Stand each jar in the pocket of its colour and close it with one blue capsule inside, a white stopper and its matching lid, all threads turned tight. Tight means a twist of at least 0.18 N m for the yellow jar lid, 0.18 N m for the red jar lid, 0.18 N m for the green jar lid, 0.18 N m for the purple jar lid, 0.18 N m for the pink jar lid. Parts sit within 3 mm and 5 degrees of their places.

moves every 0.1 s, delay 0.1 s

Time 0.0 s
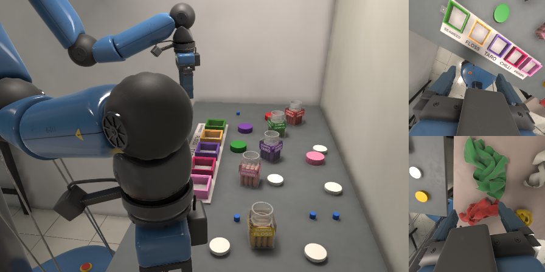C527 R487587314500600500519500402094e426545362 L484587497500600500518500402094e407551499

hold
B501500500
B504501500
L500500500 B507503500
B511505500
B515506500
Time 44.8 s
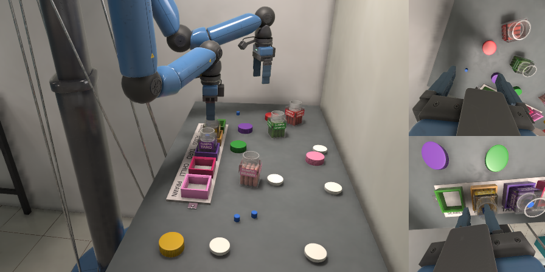C527 R503616508500600500494500400034e460560441 L555596559500600500518500402094e477553550

R496501499500479500500
R493501499500461500500
R492501498500452500500
R493501496500450500500
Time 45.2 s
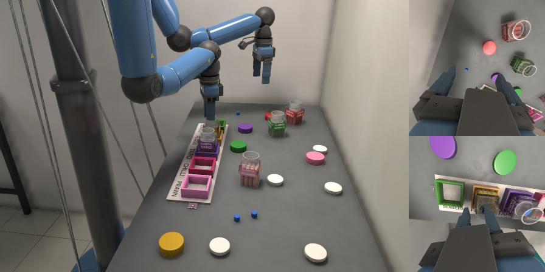C527 R502616508499600500525500403034e460560440 L555597559500600500518500402094e477553551

R493501494501450500500
R493501494501451500500
R494501493500451500500
R496501492500454500500
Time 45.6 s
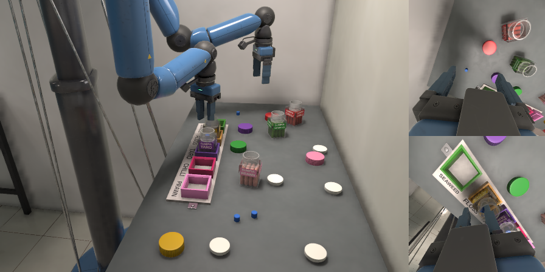C527 R498616506500600500584500446034e458560437 L555596559500600500518500402094e477553551

R498501495500471500500
R499501498500490500500
R500498500
R500493500
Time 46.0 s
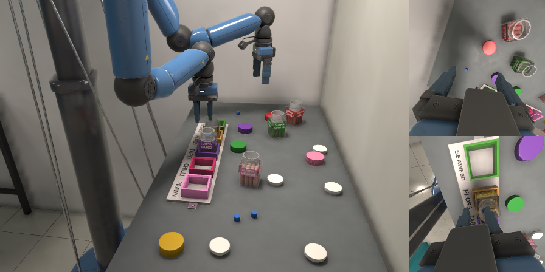C527 R497616504500600500599500488034e457560435 L555596559500600500518500402094e477553551

R501487500
R502485500
R512489498
R521495496
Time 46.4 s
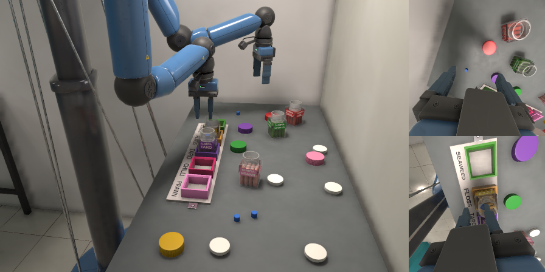C527 R498611504500600500599500488034e457560435 L555596559500600500518500402094e477553550

R516498497
R506499499
hold
hold
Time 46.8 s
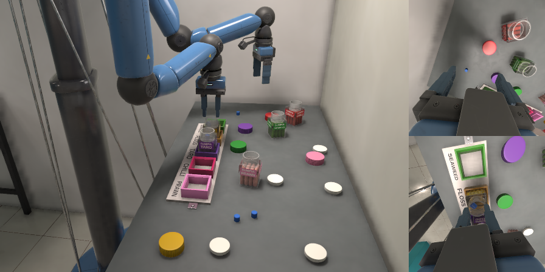C527 R504610502499600500599501487034e458560437 L555597559500600500518500402094e477553551

hold
R498500502500513500500
R497500504500526500500
R496500505500530500500
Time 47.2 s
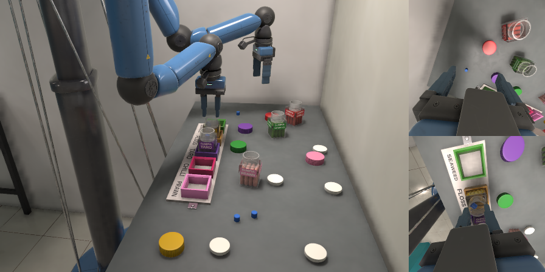C527 R503610503500600500598500480034e458560438 L555596559500600500518500402094e477553551

R495501505500530500500
R495501505500531500500
R495501505500531500500
R496501505500530500500
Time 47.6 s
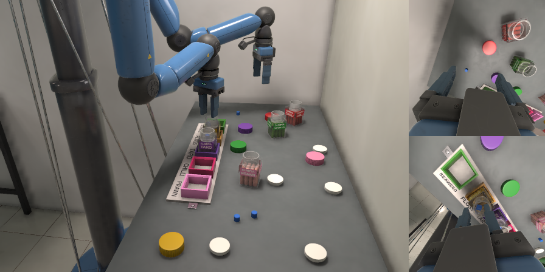C527 R502610505500600500578500438034e459560438 L555597559500600500518500402094e477553551

R496501504500528500500
R497501503500518500500
R499503501
R500509500
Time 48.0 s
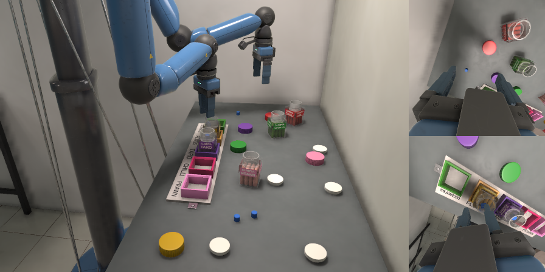C527 R500611507500600500549500413034e459560439 L555596559500600500518500402094e477553551

R500514500
R500512500
R500507500
hold
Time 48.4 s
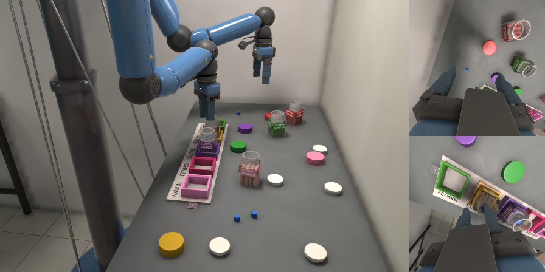C527 R500615507500600500549500413034e459560439 L555596559500600500518500402094e477553551

hold
R501501500
R502501501
R503501502
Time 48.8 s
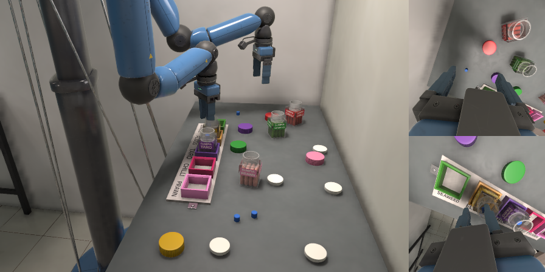C527 R500616507500600500549500413034e459560439 L555596559500600500518500402094e477553550

R503501502
R502501501
R502501501
R502501501
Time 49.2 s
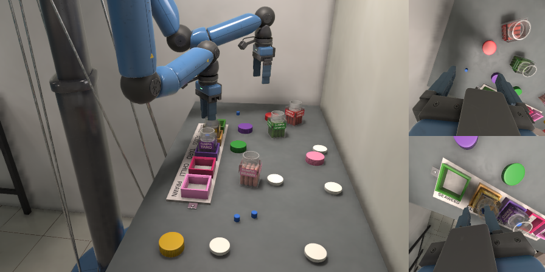C527 R501616508500600500549500413034e460560440 L555596559500600500518500402094e477553550

hold
hold
hold
hold
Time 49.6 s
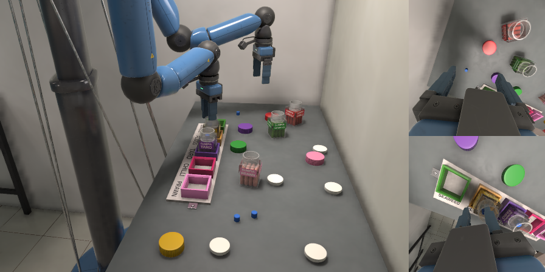C527 R502616508500600500549500413034e460560440 L555596559500600500518500402094e477553551

R500499500
R499496500
R496496498
R494499496
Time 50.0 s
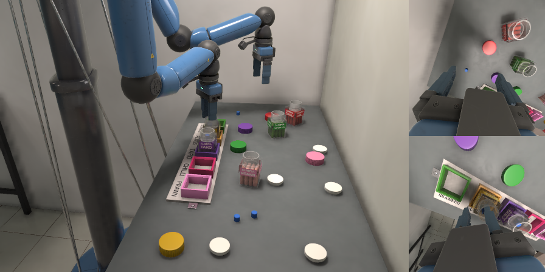C527 R502615508500600500549500413034e460561440 L555597559500600500518500402094e477553551

R495502497
R498504499
hold
hold
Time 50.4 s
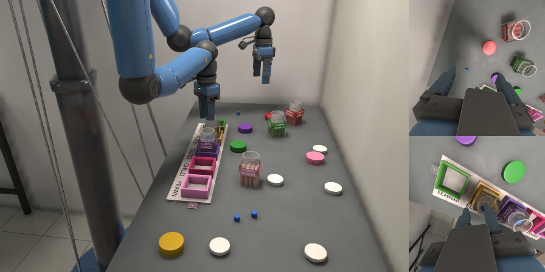C527 R500616507500600500549500413034e459560438 L555596559500600500518500402094e477553550

R501501501
R502501501
R503501502
R503501502
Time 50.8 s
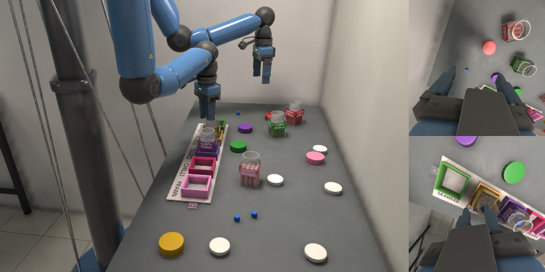C527 R500616507500600500549500413034e459560439 L555596559500600500518500402094e477553550

R503501502
hold
R502501501
hold
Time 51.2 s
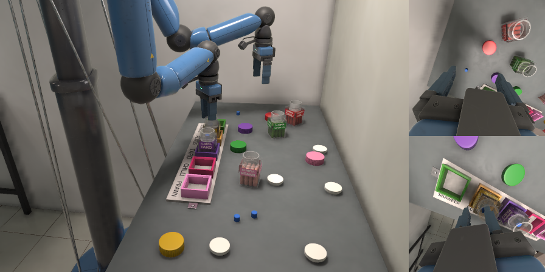C527 R502616508500600500549500413034e460560440 L555596559500600500518500402094e477553550

R500498500
R500493500
R500488500
R501485498
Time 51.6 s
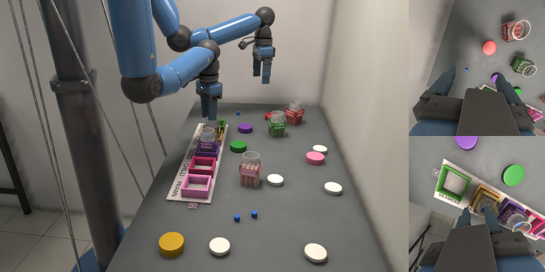C527 R502615508500600500549500413034e460561440 L555597559500600500518500402094e477553551

R504489489
R507495481
R505498486
hold
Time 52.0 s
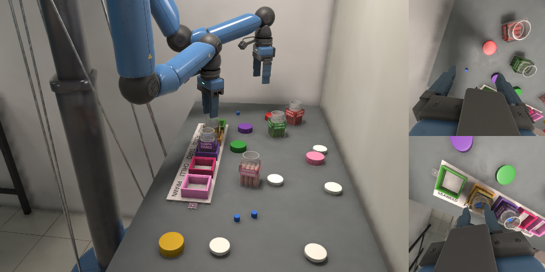C527 R503610504500600500549500413034e458560438 L555596559500600500518500402094e477553551

R500499500500500500500
hold
hold
R500500500
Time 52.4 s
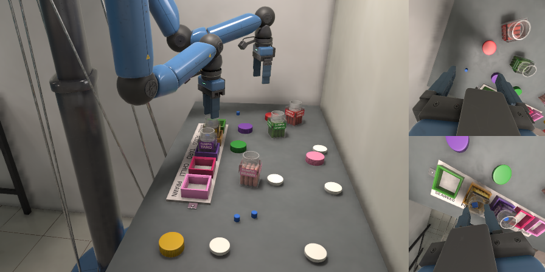C527 R504610502500600500549500413034e458560437 L555596559500600500518500402094e477553550

hold
hold
R495501508500501500500
R491503515
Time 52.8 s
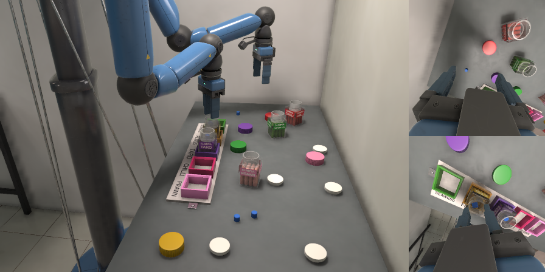C527 R504610502500600500549500413034e458560437 L555596559500600500518500402094e477553551

R493504512
R497504504
R500509500
R500514499
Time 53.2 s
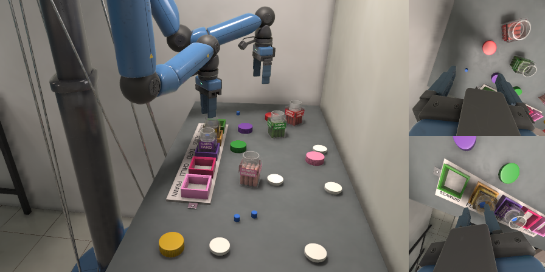C527 R501611507500600500548500412034e459560439 L555597560500600500518500402094e477553550

R500511499
R500507500
R500503500
R499502500
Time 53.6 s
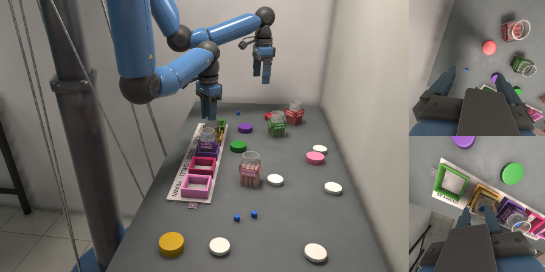C527 R502616507500600500548500412034e459560439 L555596559500600500518500402094e477553550

R498502501
R498502502500499500500
R498502502
R498502502501498501500
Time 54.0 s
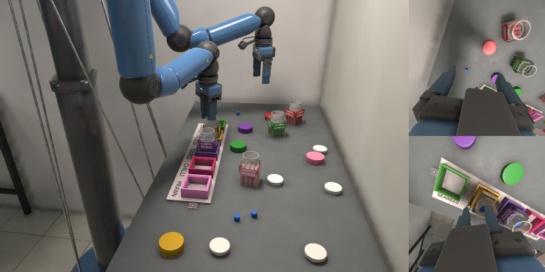C527 R501616507500600500549500413034e459560439 L555596559500600500518500402094e477553550

R497502503501498501500
R497502503500498500500
R497502503500498500500
R497502503
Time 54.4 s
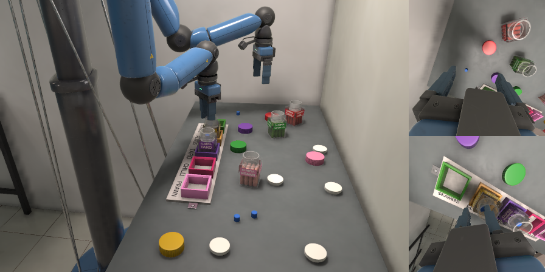C527 R501616508500600500551499414035e460560439 L555596559500600500518500402094e477553550

R498502502501499501500
hold
R500502498
R502502495
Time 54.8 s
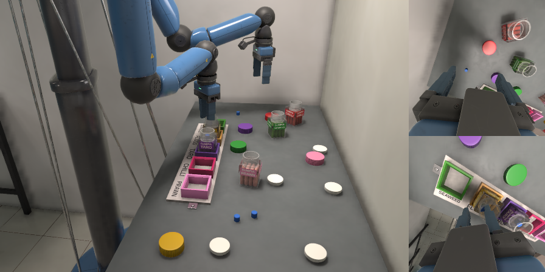C527 R500616508500600500552500415035e460560440 L555596559500600500518500402094e477553550

R504502493
R504503493
R503503495
R502503497
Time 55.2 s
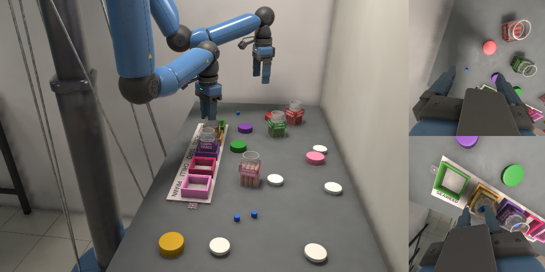C527 R502616506500600500552500415034e459560438 L554596559500600500518500402094e477553551

hold
R499500499
R499495500
R500490500
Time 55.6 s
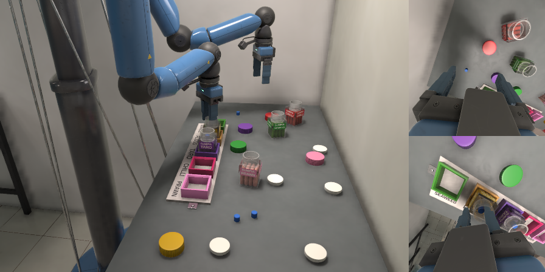C527 R502616505500600501552501415034e458560438 L555596559500600500518500402094e477553551

R500486500
R500486499
R504490495
R507495490
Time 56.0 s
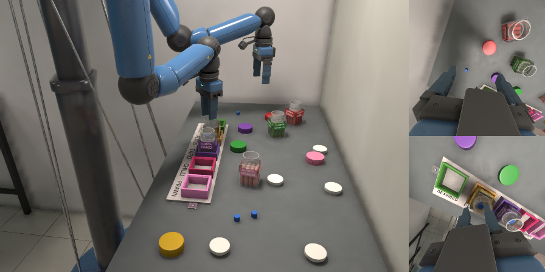C527 R502611505500600500552501415034e459560438 L555596559500600500518500402094e477553550

R505499492
hold
R500499500
hold
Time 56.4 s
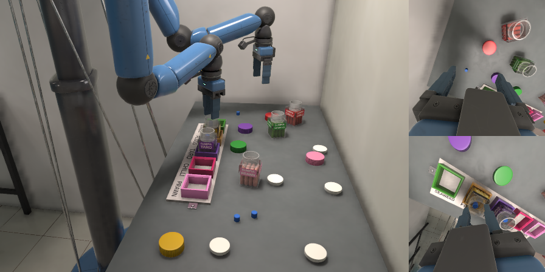C527 R504610502500600500553501415034e458560437 L555596559500600500518500402094e477553551

hold
hold
R505501493
R509502487
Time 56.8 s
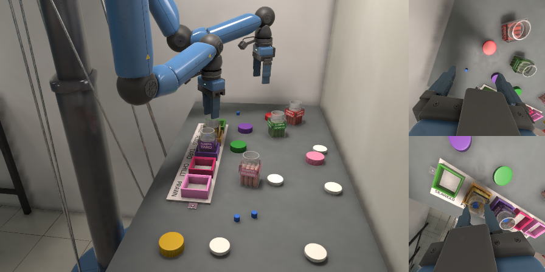C527 R504610502500600500553500415034e458560437 L555596559500600500518500402094e477553551

R506503490
R502504497
R500509500
R500514500
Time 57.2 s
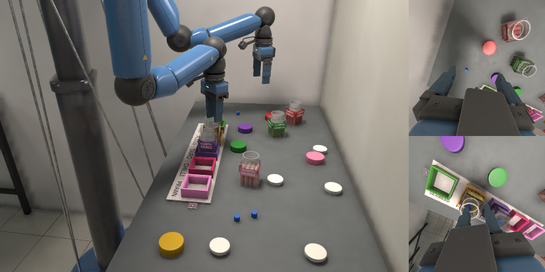C527 R506612499500600501552501415034e457560436 L555596559500600500518500402094e477553551

R499512500
R499506500
R500502500
hold
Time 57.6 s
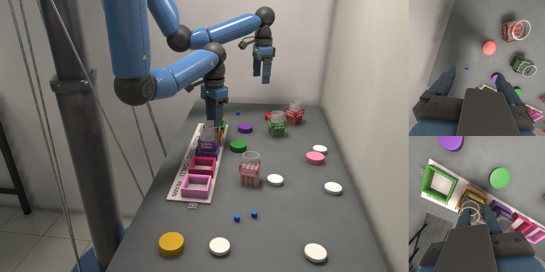C527 R506616499500600500552500415034e457560436 L555596559500600500518500402094e477553551

R501501499
R501501498
R501501497
R501501497
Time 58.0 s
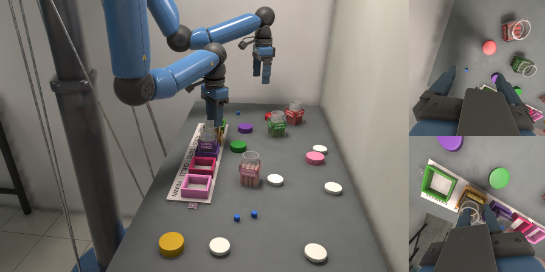C527 R506616498500600501553501415034e456560436 L555596559500600500518500402094e477553550

hold
hold
R501498500
R501494500
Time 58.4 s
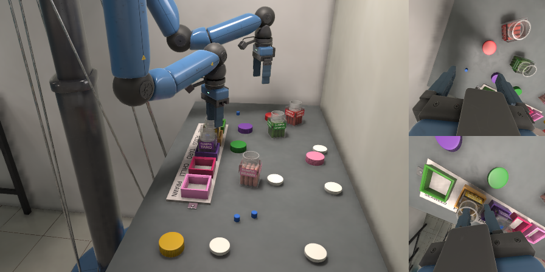C527 R506616498500600501553501415034e456560435 L555596559500600500518500402094e477553550

R500488501
R499485502
R494489509
R489495515
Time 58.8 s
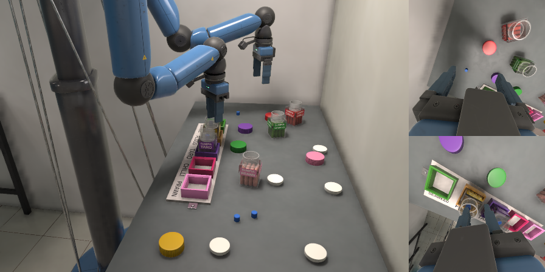C527 R506611498500600500552500415034e456560436 L555596559500600500518500402094e477553551

R492498512
hold
R500499501
hold
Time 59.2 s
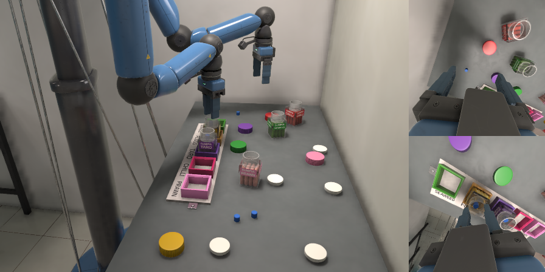C527 R504610503500600500552500415034e458560437 L555596559500600500518500402094e477553551

hold
hold
hold
R501500501498515498500
R503500503497530496500
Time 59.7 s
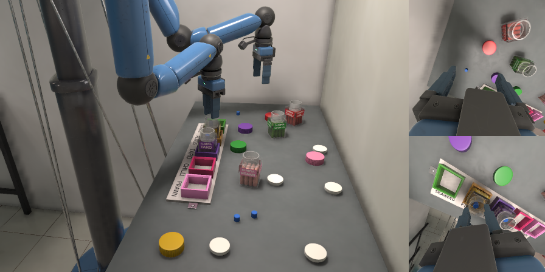C527 R504610502500600500552500415034e458560438 L555596559500600500518500402094e477553550

R503499504497535495500
R503500503498535495500
R503500503499535494500
R503499504499535494500
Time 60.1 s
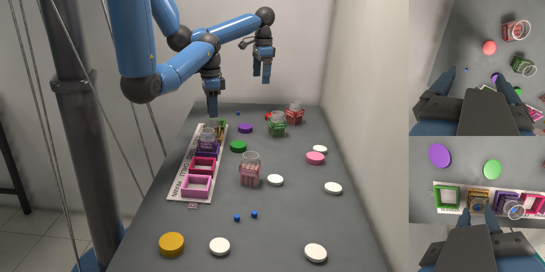C527 R505610504505600495506494400034e460560440 L555596559500600500518500402094e477553550

R503499504499534493500
R503500503500534493500
R503500503501534492500
R503500504501532492500
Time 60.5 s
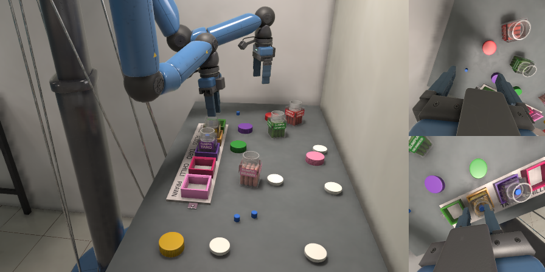C527 R507610505511599489455495411034e461560442 L555596559500600500518500402094e477553550

R502501502501520495500
R500504500500507499500
R500510500500501500500
R500513500
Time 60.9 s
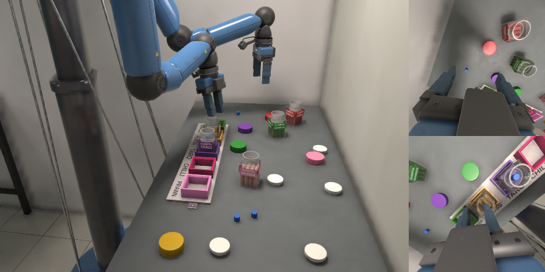C527 R507611506514598485429500429034e462560444 L555596559500600500518500402094e477553551

R500510500
R500506500
hold
hold
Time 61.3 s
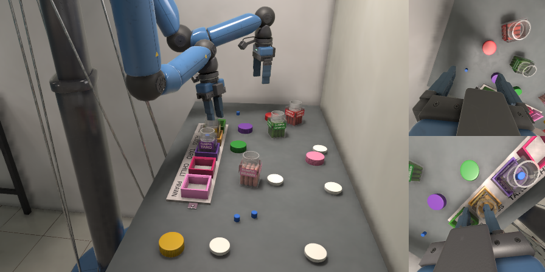C527 R508615506515598486430500429034e462560444 L555596559500600500518500402094e477553550

R500500499
R501500498
R502500498
R502500498
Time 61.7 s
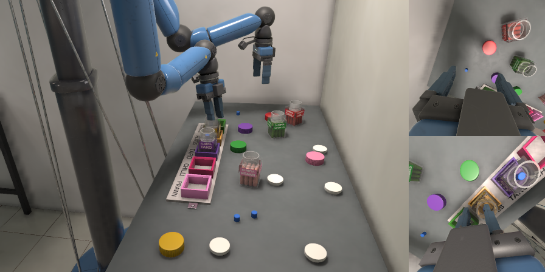C527 R508615506515598486430500429034e462560444 L555596559500600500518500402094e477553551

hold
hold
R500497500
R500494500
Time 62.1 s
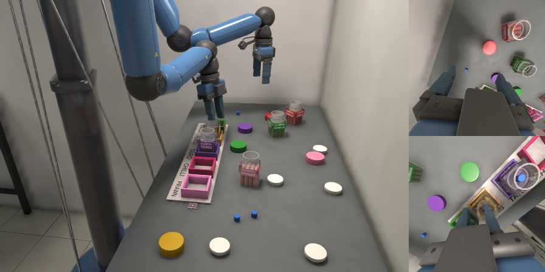C527 R508615506514598486430500429034e462560444 L555596559500600500518500402094e477553551

R500488500
R499485498501500501500
R493490492504500504500
R487497487507500508500
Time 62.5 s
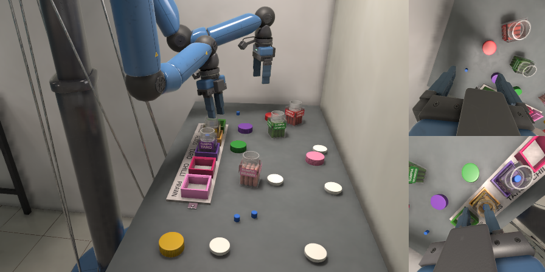C527 R508611505514598486430500429034e462560443 L555596559500600500518500402094e477553551

R489499491509500510500
R494500498509500509500
R498500501505500506500
hold
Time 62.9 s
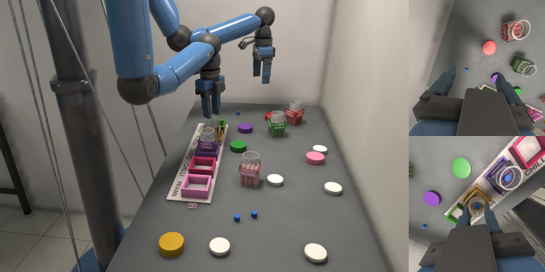C527 R504610502502600499430500429034e458560437 L555596559500600500518500402094e477553551

hold
hold
hold
hold
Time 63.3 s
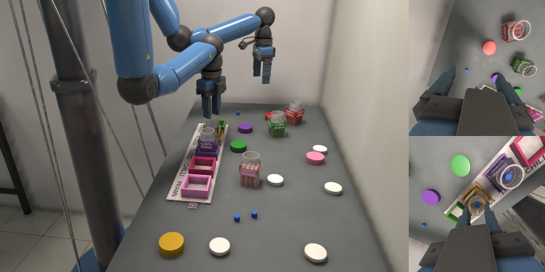C527 R504610502499600500430500429034e458560437 L555597560500600500518500402094e477553551

R502492494 L502499490500500500486
R506485487 L505500479500499500500
R512485476 L508500468
R516488466 L509500460500499500500
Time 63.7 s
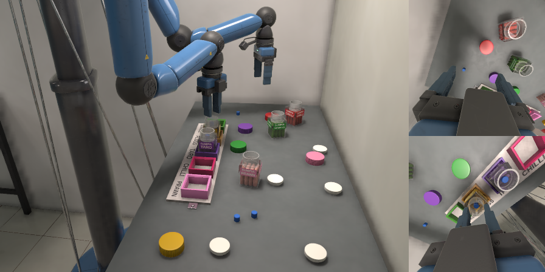C527 R505607500500600500430500429034e457560437 L555596555500600500519500402094e477553549

R518491462 L510501457500499500500
R518494461 L510503456500499500500
R519496461 L510505457
R519498462 L510508459499499500500
